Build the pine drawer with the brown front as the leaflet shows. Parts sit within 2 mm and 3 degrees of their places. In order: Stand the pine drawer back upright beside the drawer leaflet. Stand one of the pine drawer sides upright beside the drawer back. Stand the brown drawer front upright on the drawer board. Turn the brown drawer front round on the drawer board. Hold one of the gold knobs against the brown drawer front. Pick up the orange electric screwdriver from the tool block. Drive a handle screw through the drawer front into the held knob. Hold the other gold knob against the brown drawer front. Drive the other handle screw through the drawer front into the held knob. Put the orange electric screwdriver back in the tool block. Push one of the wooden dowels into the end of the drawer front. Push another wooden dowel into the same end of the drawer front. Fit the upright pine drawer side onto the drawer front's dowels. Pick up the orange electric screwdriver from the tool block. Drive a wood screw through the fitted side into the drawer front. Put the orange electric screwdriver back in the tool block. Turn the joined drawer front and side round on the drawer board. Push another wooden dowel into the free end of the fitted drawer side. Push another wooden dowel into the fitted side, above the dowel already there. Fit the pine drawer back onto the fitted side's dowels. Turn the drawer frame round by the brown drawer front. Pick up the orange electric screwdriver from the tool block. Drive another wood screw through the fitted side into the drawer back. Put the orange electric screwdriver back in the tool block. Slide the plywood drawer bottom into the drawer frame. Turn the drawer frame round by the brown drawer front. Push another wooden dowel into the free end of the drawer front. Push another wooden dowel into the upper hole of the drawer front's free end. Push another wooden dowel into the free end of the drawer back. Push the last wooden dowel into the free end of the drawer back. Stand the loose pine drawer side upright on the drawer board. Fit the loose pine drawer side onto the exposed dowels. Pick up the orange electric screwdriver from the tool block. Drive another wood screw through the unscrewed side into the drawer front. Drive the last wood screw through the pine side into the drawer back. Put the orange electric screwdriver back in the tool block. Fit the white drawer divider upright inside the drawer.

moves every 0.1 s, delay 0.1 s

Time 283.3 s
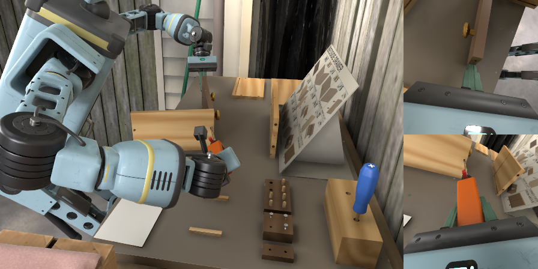C527 R512618436520540589585447505042e433568365 L503617560504580441400501495000e445561645

hold
hold
hold
hold
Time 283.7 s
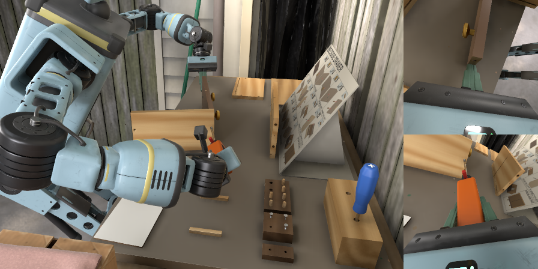C527 R512618436520541589585447505042e434568365 L503617560504580441400501495000e445561645

hold
hold
hold
hold
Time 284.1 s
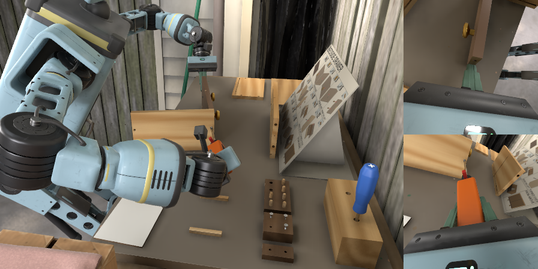C527 R512618436520541589585447505042e434568365 L503617560504580441400501495000e445561645

hold
hold
hold
hold
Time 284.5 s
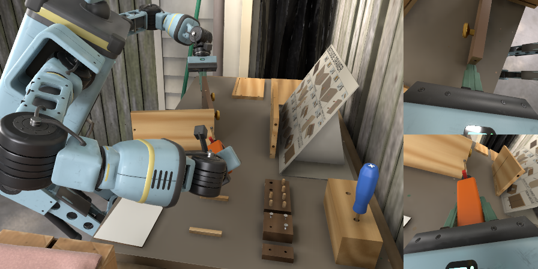C527 R512618436520541589585447505042e434568365 L503617560504580441400501495000e445561645

R497500510
hold
R497500510
hold
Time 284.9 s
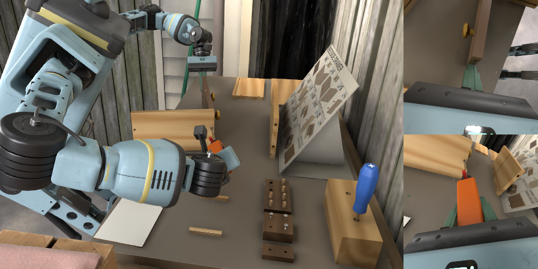C527 R512618436520540589585447505042e434568365 L503617560504580441400501495000e445561645

hold
hold
R497500511
hold
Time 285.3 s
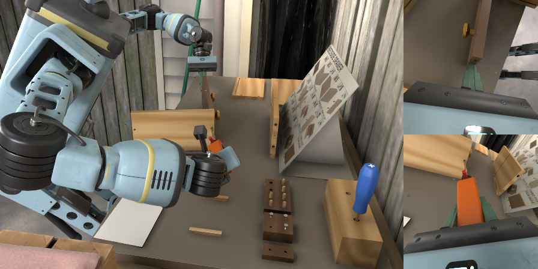C527 R512618437520540589585447505042e434568365 L503617560504580441400501495000e445561645

hold
hold
R497499511
hold
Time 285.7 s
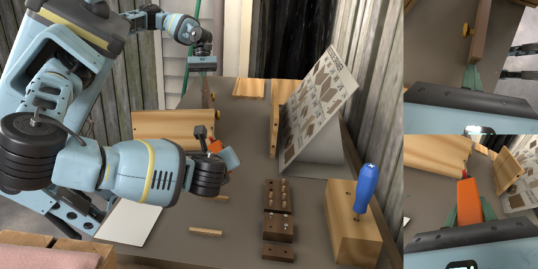C527 R512618437520540589585447505042e434568365 L503617560504580441400501495000e445561645

hold
R497500511
hold
R497500512
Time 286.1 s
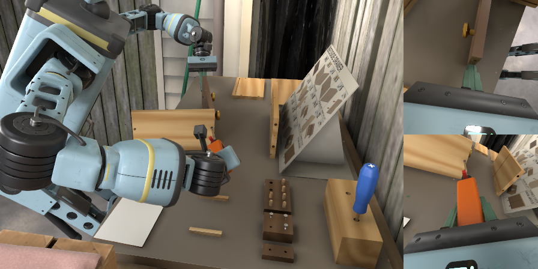C527 R512618437520540589585447505042e434568365 L503617560504580441400501495000e445561645

hold
hold
hold
R496500512
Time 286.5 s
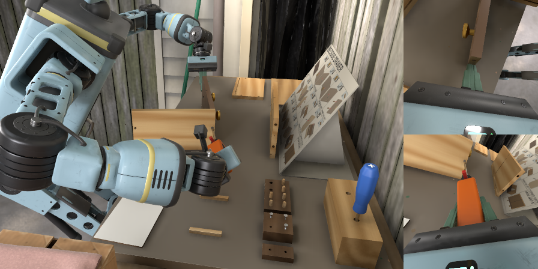C527 R513618437520540589585447505042e434568365 L503617560504580441400501495000e445561645

hold
hold
hold
R496500512
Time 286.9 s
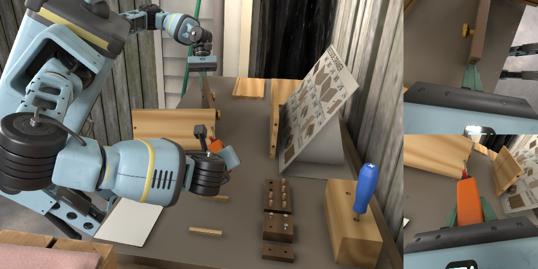C527 R512618437520540589585447505042e434568365 L503617560504580441400501495000e445561645

hold
hold
R496500512
hold
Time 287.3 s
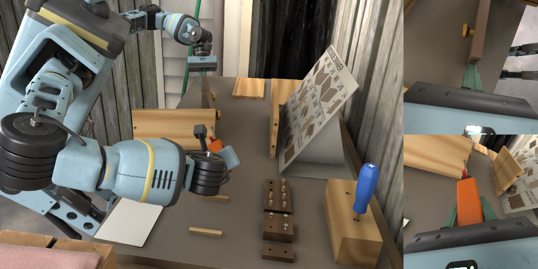C527 R512618437520540589585447504042e434568365 L503617560504580441400501495000e445561645

R496500513
hold
hold
hold
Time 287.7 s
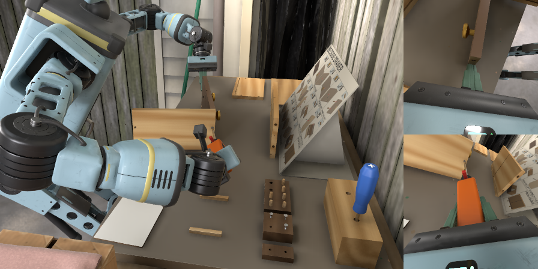C527 R512618438521540589585447504042e434568365 L503617560504580441400501495000e445561645

R496500513
hold
hold
hold
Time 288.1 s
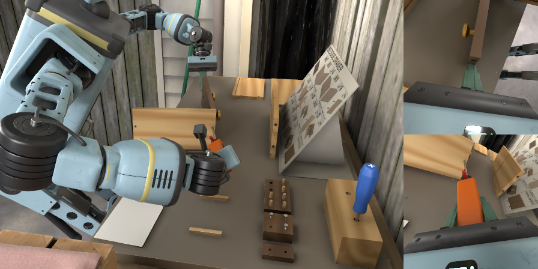C527 R513618438521540589585447504042e434568365 L503617560504580441400501495000e445561645

R496500513
hold
hold
hold
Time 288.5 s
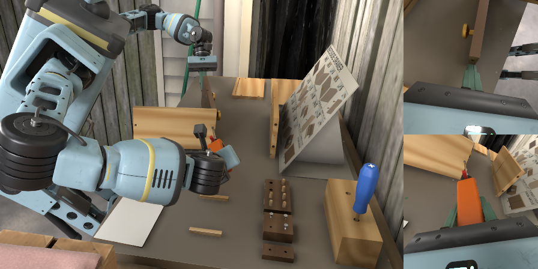C527 R513618438521540589585447504042e434568365 L503617560504580441400501495000e445561645

hold
hold
hold
hold
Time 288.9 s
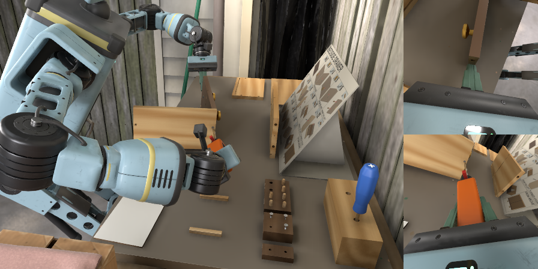C527 R513618438521540589585447504042e434568365 L503617560504580441400501495000e445561645

hold
hold
hold
hold
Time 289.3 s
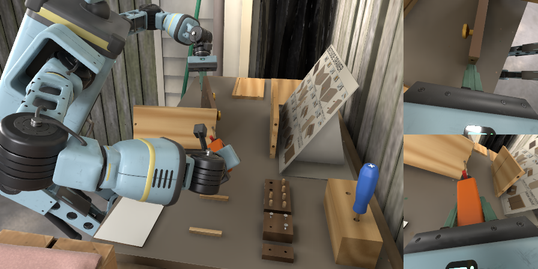C527 R513618438521540589585447504042e434568365 L503617560504580441400501495000e445561645

hold
hold
hold
R500498503
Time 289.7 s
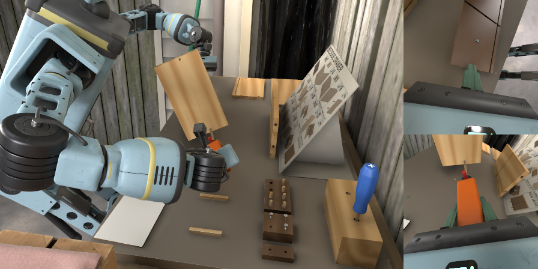C527 R511619440518542589585448507042e434569365 L502616558504580440400502495000e445561645

R500499499
hold
hold
hold
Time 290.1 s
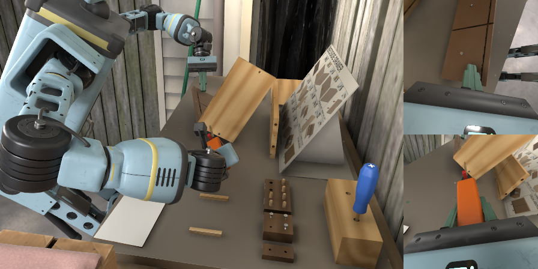C527 R511618441518540590585448506042e435569365 L502616558504579439400502495000e446561644

R500499501
hold
hold
hold
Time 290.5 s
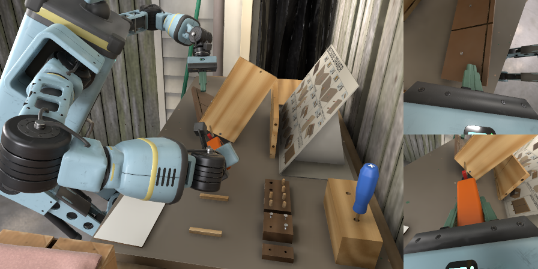C527 R511618441518540590585448506042e435569365 L502616558504579439400502495000e446562645

hold
hold
hold
hold
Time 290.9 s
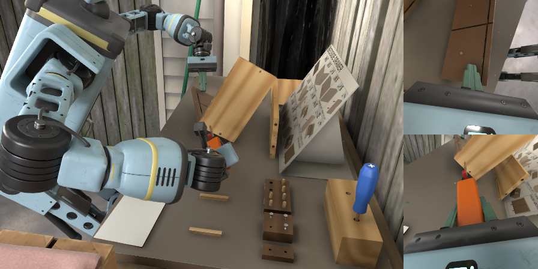C527 R511618441518540590585448506042e435569365 L502616558504579439400501495000e446562645

R500500501
hold
hold
R500499500
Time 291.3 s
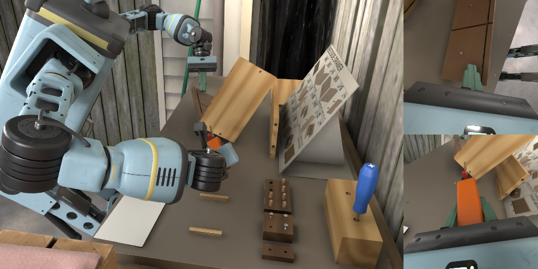C527 R512618441518540590585448506042e435570365 L502616558504579439400501495000e446562645

hold
hold
hold
hold
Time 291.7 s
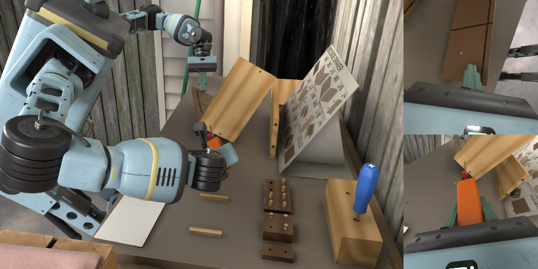C527 R511618441518540590585448506042e435570365 L502616558504579439400501495000e446562645

hold
L500479500500500500532
L500457500
L500447500
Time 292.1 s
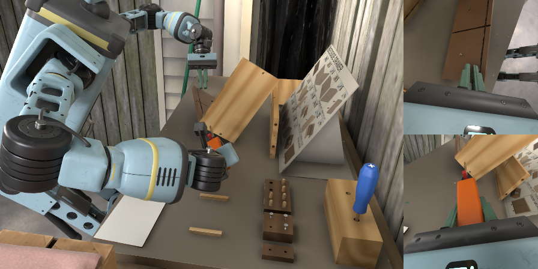C527 R512618442518540590585448506042e435570365 L503610558504579439400501495013e445561645

L499451500e498479498
L499469500e500487498
L500489500e500495499
hold
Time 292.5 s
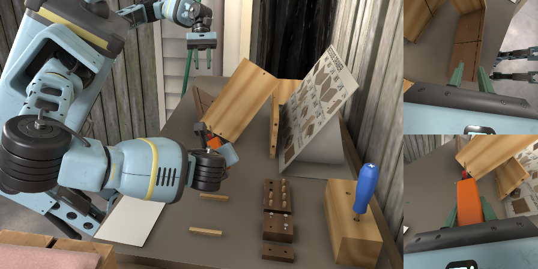C527 R512618441518540590585448506042e435569365 L502594558504579439400502495032e444554644

hold
hold
R499478495
R498456490
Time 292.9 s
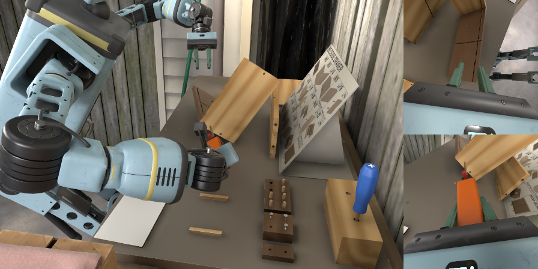C527 R511618441518540590586449506042e435570365 L502594558504579439400501495032e444553644

R497446488
R497450490
R499469494
R500489498
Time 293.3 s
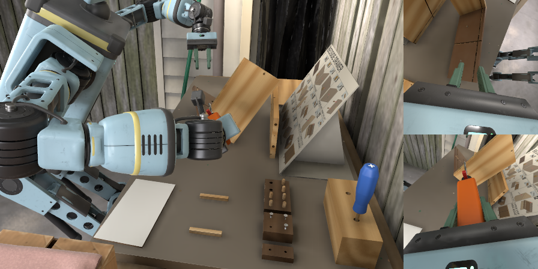C527 R511596437518540590585448506042e429563364 L502594558504579439400501495032e444553644

hold
hold
hold
L500499499
L500498497498500500500
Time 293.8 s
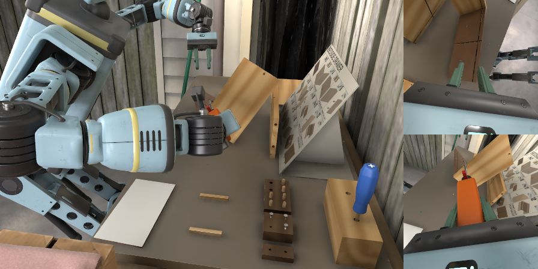C527 R511596437518540590585448506042e428562364 L502594558504579439400501495032e444553644

L501496494496500501500
L502495492495500501500
L503493488493500501500e503497498
L503491485491499501500
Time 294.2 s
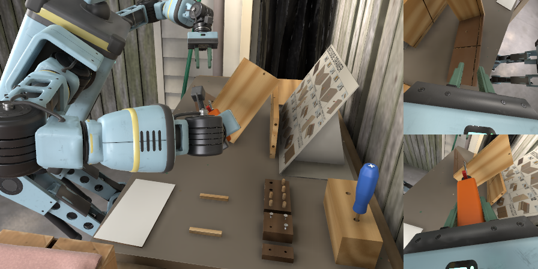C527 R511596437518540590585448506042e428562364 L503592555503575434400500495032e445554644

L505487483490499501500
L507486482488498501500e504500498
L509483481487497501500e504496497
L510480480486496501500e506499496
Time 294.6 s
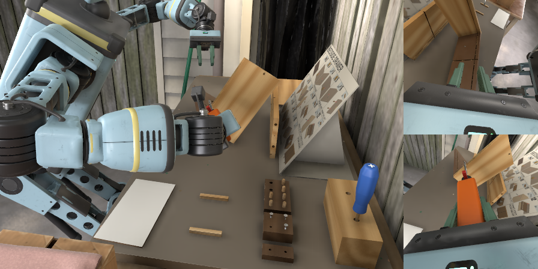C527 R511596437518540590585448506042e429562364 L506587547504564423400497493032e447553643

L513479479484495501500e506499496
L517476480483494501500e507498495
L521476482483492502500e508501495
L524474483483490502500e509501494
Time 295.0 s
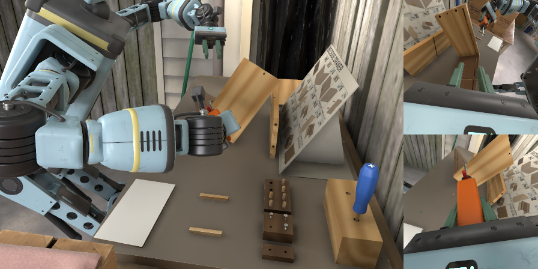C527 R511596437518540590585448506042e429562364 L512577539509544411401493486032e450552641

L528474486483488503500e508498494
L532476489483487503500e509498493
L536478493484485504500e509499493
L539482497485482505500e511500491
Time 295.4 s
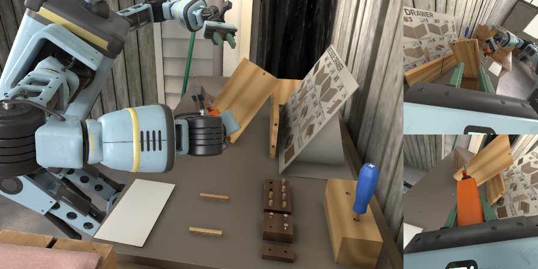C527 R511596437518540590585448506042e429562364 L525566533524522406406483472032e454552638

L542486502486480506500e510501492
Re499502500 L544491505488480508500e510499492
L545497509490478509500e511500490
L544506513492477511500e509500491
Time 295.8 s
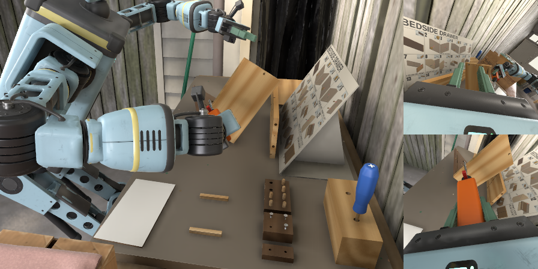C527 R511596437518540590585448506042e429562364 L543562534549509414420467451032e459551634

L542511516494477513500
L539519519497477515500
L535527521499477516500e511501489
L530533524501477518500e510503490
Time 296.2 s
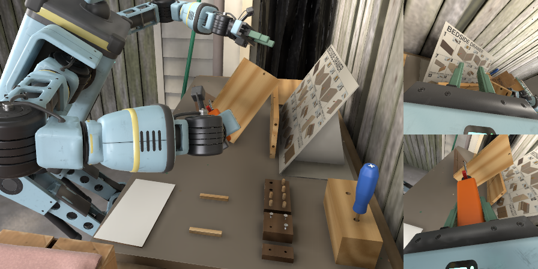C527 R511596437518540590585448506042e428562364 L561568541574516434449449431032e463550629

L524541527504478521500e510501489
L517543530506479522500e509502490
L509543534509480522500e508502491
L501541535510482523500e507502492
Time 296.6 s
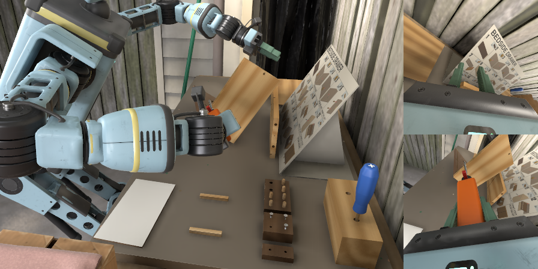C527 R511596437518540590585448506042e428562364 L570585553582543462490445417032e467551625

L494535535510484523500e506504494
L488531533510486523500e505503494
L485524532509487524500e504500494
L483513529507488524500e505497492
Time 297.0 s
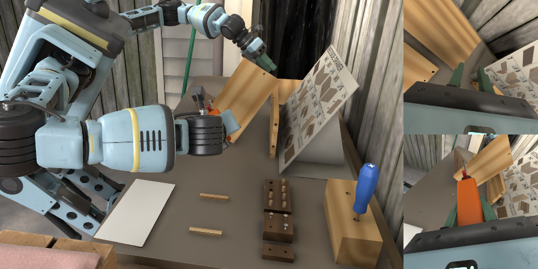C527 R511596437518540590585448506042e428562364 L567600568567573488526461411032e470553622

L483499526504489522500
L484488524503488521500
L486474522502488518500
L488465519502489516500e504478484
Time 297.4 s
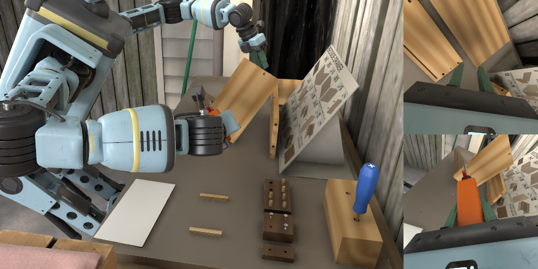C527 R511596437518540590585448506042e429562364 L560598579541591502551479416032e472550619

L488462517501490514500e503475483
L488461514501492512500e501477484
L487462511500494510500e500479486
L486463507499495509500e500480486
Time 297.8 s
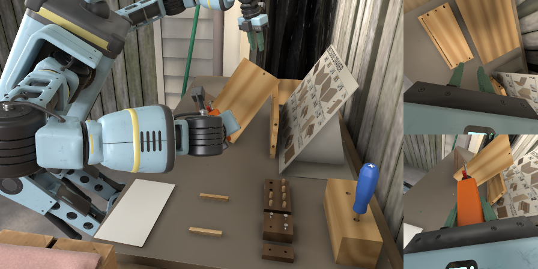C527 R511596437518540590585448506042e429562364 L555582586522597508564491424032e473540612

L485464505499496509500e499482486
L484467503498497508500e500484488
L485470501498497507500e498485489
L486473500498498506500e498487490
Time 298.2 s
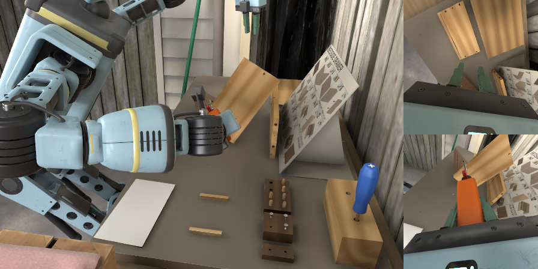C527 R511596437518540590585448506042e428562364 L549567588509599506569497428032e472532607

L488476499497499505500e498489491
L489480499497499504500
L491484499498499503500
L493487500499500503500
